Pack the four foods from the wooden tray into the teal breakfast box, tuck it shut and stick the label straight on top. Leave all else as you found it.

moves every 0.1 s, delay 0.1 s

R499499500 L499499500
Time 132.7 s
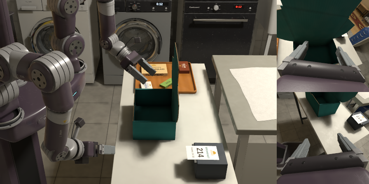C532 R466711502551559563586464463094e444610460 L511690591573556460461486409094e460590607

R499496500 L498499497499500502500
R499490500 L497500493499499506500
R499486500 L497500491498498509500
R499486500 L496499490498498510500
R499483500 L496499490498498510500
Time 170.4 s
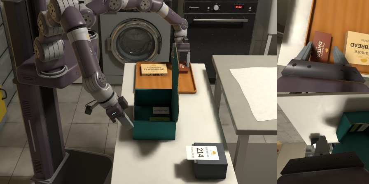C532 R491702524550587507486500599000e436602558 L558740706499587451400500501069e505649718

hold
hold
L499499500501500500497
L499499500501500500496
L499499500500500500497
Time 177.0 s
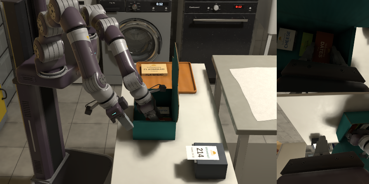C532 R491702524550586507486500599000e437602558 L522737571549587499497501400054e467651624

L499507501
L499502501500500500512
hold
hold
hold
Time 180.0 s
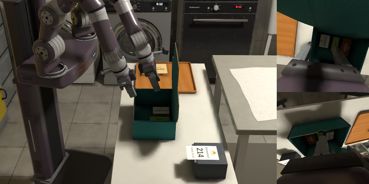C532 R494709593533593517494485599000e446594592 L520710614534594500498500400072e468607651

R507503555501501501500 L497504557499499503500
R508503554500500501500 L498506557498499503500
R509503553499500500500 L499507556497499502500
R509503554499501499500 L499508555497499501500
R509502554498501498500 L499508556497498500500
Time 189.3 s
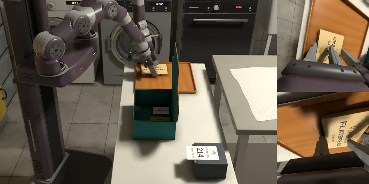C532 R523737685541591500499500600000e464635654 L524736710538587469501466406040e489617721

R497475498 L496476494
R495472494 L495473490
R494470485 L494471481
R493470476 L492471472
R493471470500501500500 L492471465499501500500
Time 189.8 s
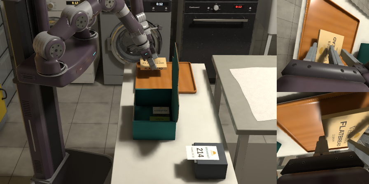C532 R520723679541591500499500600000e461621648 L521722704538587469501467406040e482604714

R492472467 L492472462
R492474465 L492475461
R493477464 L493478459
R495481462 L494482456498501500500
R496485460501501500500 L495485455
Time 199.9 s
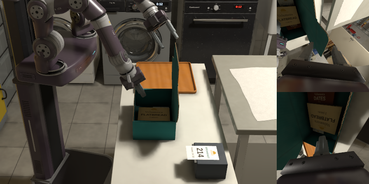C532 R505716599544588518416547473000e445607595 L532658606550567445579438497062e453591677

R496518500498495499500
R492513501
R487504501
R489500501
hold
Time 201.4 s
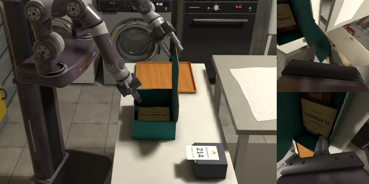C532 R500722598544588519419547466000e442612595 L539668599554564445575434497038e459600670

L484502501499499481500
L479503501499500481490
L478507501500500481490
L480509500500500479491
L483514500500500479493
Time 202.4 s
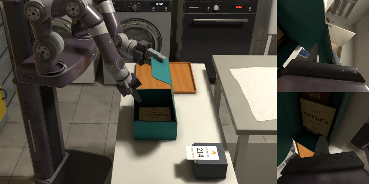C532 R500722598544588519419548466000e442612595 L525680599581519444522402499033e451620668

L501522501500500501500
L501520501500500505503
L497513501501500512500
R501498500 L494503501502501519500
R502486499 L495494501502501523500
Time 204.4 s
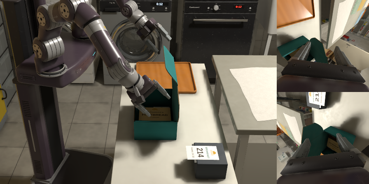C532 R521689539561577521427564476088e446607564 L532681649567567469565426480079e451593686

R541481471502503494500 L550509491506498500500
R545485480502502494500 L547505479502499499505
R549490496501502495500 L539503477
R549496512501502495500 L528501482
R540499518 L515500491
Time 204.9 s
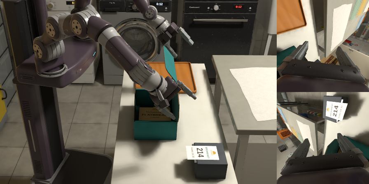C532 R545682528567571521432570480093e458619559 L555685641567570475566429477094e471597676

R529499517
R516499511 L500498500
hold
hold
hold
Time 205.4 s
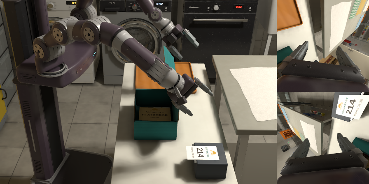C532 R555682533569570520433572481093e463623560 L558685640568569475565428477094e472598675

R495499508 L492499495
R489498514 L485498489
R485498512 L481498490500499500500
R482498508500499500500 L481499495
R480499505 L481500497500500500500
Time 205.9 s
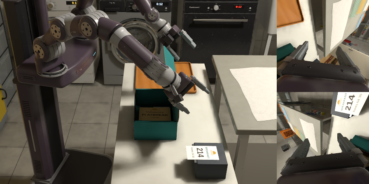C532 R551682537569569520433572481093e459617563 L552684636568569476565428477094e469595673

R479499506 L480500496
R477499510 L477500493
R476499514 L476499490
R478500517 L478500486
R480500519 L479500484
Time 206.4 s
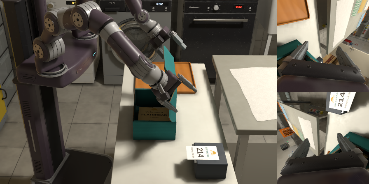C532 R540682540569569520434572480093e452609567 L541685633568569476565428476094e463592672

R482500521 L481501481
R484500523 L484500479
R487499526 L487499477
R490499526 L490499476
R494499525 L494500477
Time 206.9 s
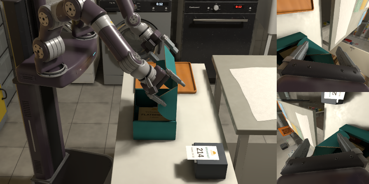C532 R531683552569569520434572480093e446603574 L532685622568569476565428477094e460592666

R496500523 L495501480
R493504516500498501500 L492504486500502501500
R487508508500496501500 L487508493500505502500
R483512504500493502500 L483512497500507502500
R482516504499491503500 L481516498501509502500
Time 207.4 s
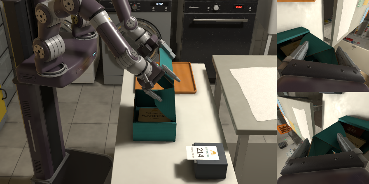C532 R527685560568570523434572477093e444601576 L528687614566570474565429474094e460593662

R483519505499490503500 L482521497502511503500
R486524506499489504500 L485525497502511505500
R489529507498488506500 L488525499502507504500
R491530507497487507492 L492524500502503503500
R490527506497489506500 L495519500
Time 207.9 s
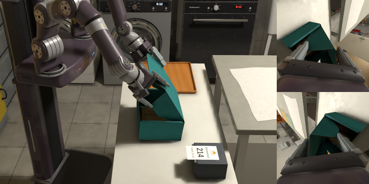C532 R519694561560572534437569464094e446606572 L518697613560572465563431464094e460597661

R490524505497491504492 L494516500
R491519503498494503500 L495513501
R493515501498496503490 L496510502
R495512500 L497507502
R496509500 L498505502
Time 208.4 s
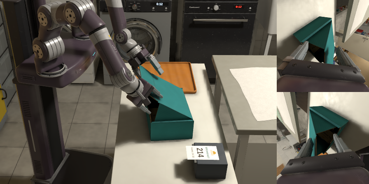C532 R515704562552576539439565455069e448610569 L516704613558574466563432463094e461601658

R497504500
hold
hold
R502504501500498500507 L497495511
R504508501500496500520 L494491520499500501500
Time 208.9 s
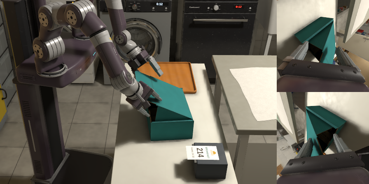C532 R514706562552576539439565454069e449611568 L516705614558574466563432463094e461600659

R504509501 L490487518498499506500
R503508501499498500505 L487483510497498511500
R502508501 L486481504496497515500
R500506501 L486482502496497517500
R500503501 L485482499496497517500
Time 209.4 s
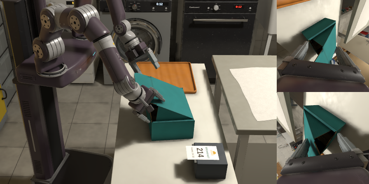C532 R516710562550576541441565452094e452615566 L510697619546581464575443468094e456592669

L485482496496496517500
R499500501 L486483489495496517500
L487486483495496517500
L490491476494496517500
L493495470494495517500
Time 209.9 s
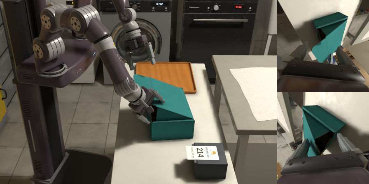C532 R516711562550576541441565452094e452615566 L503690614523589460592467478094e455590672

L495498465493495516500
L496500461492494515500
L498500455490493513500
L498501451490493512500
L499503458491494508500
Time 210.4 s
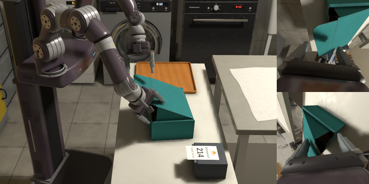C532 R516711562550576541441565452094e452615566 L501690593504587450599491492094e462598661

L500504468493496504500
L501501482
L500499494
L499499500
hold
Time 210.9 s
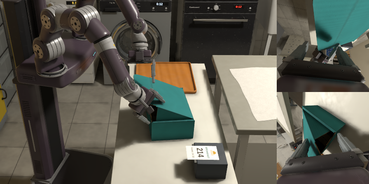C532 R516711562550576541441565452094e452615566 L501691582501583444600497497094e464601656

L500500500
R500501501 L506502500500499499500
R500503501 L512504500500497498500
L515505500500497498500
L515506500500497497500
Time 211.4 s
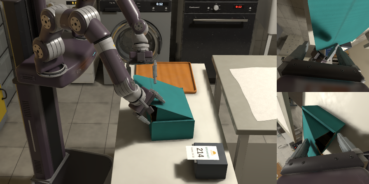C532 R516712561550576541441565452094e452616566 L505693581504583444600495500094e466603655

L515505500500497497500
L514505500500496497500
L515505500500496497500
L515505500499497497500
L512508501500498497500
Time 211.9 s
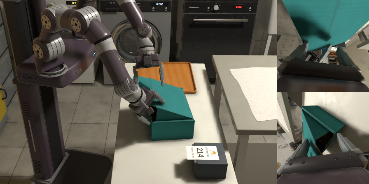C532 R516712561550576541441565452094e452616566 L513696580512583445599490506094e469607653

L508511501500499497500
L506513501500499498500
L506515502500499498500
L507514502500500497500
L508513502500500496490
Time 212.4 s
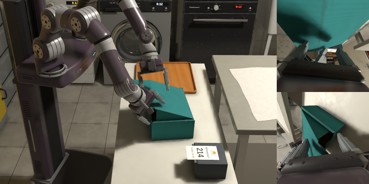C532 R516712561550576541441564452094e452616566 L517703580515582445599486507094e472612651

L510510502500500491500
L510509502501500486482
L505509501502500484500
L499510501502499485497
R499499501 L497511502501499487500
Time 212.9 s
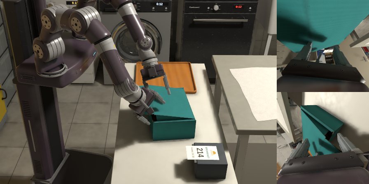C532 R516712561550576541441564452094e452616566 L521709580531578446594467507069e468619651

L495510502501500490506
L493506502500500499500
R500497502 L491503501499500509520
R500492502 L490501500499500514500
R500487502 L490501500499500514500
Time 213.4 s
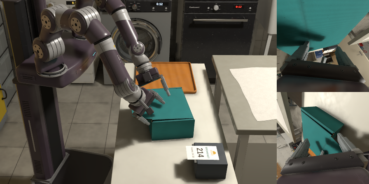C532 R516712561550577541441564451094e452615566 L519712580534577447593464507094e467620651

R500489502 L492500500499501509500
R499493502
hold
hold
R500498502
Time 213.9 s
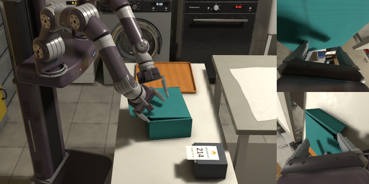C532 R516709561550577540441564451094e451614567 L517712580525580446596474507094e469618651

R502497497
R506495488501499500500
R517495488501496500500
R535496498501491499500
R548497509501488498500 L499495501500499501500
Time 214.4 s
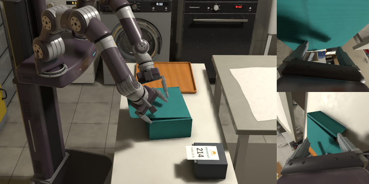C532 R521707557548576544443565449094e456619564 L517712580525580446596474507094e469619650

R553498514501487498500 L500486502501499503500
R550498515501487498500 L499477503501499506500
R541500515501489498500 L497473504501499507500
R528502515501492498500 L497471503501498507500
R513504513 L497470503502498508500
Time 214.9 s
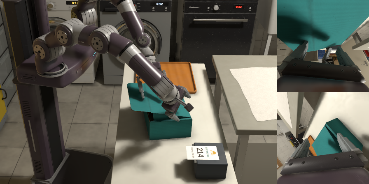C532 R546707563538574555457567439094e471638564 L516703581520583448598482508094e470608651

R503506510 L497471504502499508500
R499507505 L497473504502499507500
R498506503 L498480503501499505500
R499506503 L500490502
R499506503500500501500
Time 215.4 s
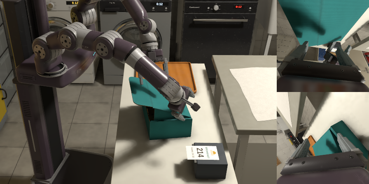C532 R548709566538574555459567438093e472639565 L515690582511586451599493511094e469603654

hold
hold
hold
R499503503 L489504496505500504500
L479509491510500507500
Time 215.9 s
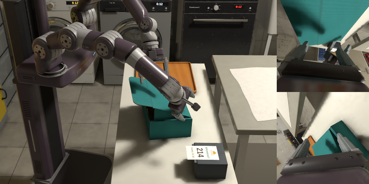C532 R548709566537575555459566438093e472639565 L515690582510587451599494510094e469603652

R499502502 L475512489513500509500
L474513490514500509500
L478515492511500507500
L484517494507500505500
L491516498
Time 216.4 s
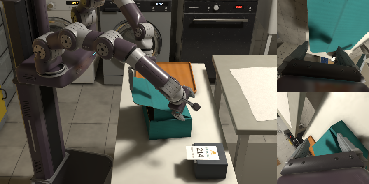C532 R549709566537575555458567438093e472639565 L503698577498596472599505511094e469611642

L497514500501500500500
L502510502500500497500
L504506502500500494500
L503502502501500489500
L503498502502499485500
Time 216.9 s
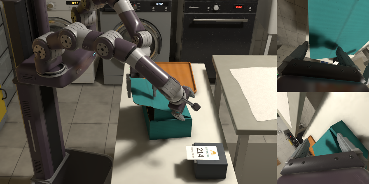C532 R549709566537575555458567438094e472639565 L503704576503597474599500511094e467612641

L504495501502499483500
L505495502502500483500
L508494502502500484500
L509494502502500486500
L507496501501500491500
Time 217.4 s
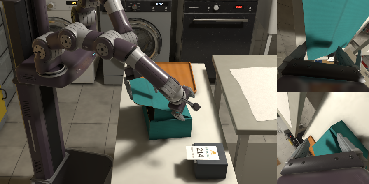C532 R548709566538574555459567438093e472639565 L506701577531592478595470511094e460609640

L503499501
hold
hold
L496501501500500502500
L491502500500500505500
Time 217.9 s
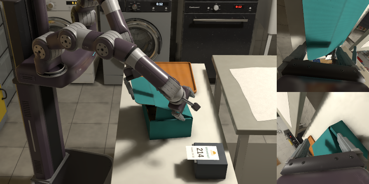C532 R549709566537575555459567438094e472639565 L507701577535591478593466510094e460609640

L490499500499500510500
L493494501498500515500
L496492501497500518500
L496492500497500518500
L497494500498500512500
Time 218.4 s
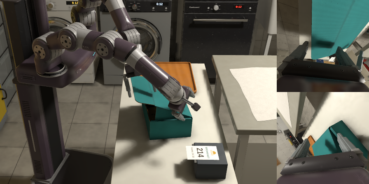C532 R549709566537575555458567438094e472639565 L503699576513596476599489511094e465609642

hold
hold
L504499502499500502500
L509500503499501503500
L510501503500500499500
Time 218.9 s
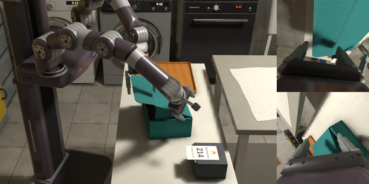C532 R549709566537574555459567438093e472639565 L504699576504596474599498511094e468610642

L508502502501500493500
L506501502502500487500
L507501502502500483500
L507502502502499481500
L507502501502499483500
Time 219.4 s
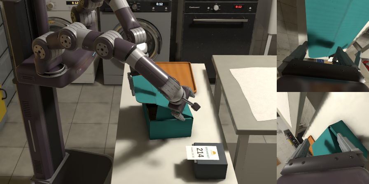C532 R548709566538574555459567438093e472639565 L508700577523595477597479510094e463609641

L504501501501500489500
hold
L501500501
hold
L499500501
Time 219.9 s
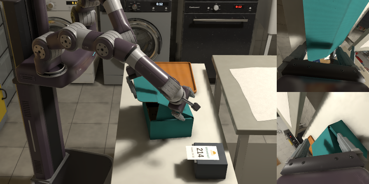C532 R548709566537575555459567438094e472639565 L509700577535591477594466510094e461609640

L492501500500500501500
L484500499500500504482
L480491499498500510500
L480480499496500515466
L480474499495501519500
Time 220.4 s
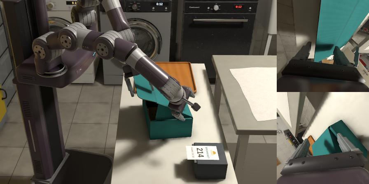C532 R548709566537575555458567438094e472639565 L502697576523594475597479511047e460606642

L479474498495501520470
L479479498495501519500
L480486498495501517483
L486500499497501511500
L493513500
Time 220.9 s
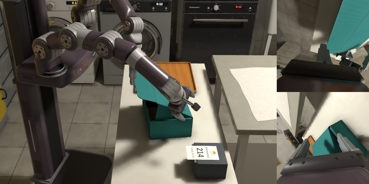C532 R548709566537575555458567438094e472639565 L492689575495595469599509511000e462603646

L499516500
L503512501
L507506502
L508502503
L508502502
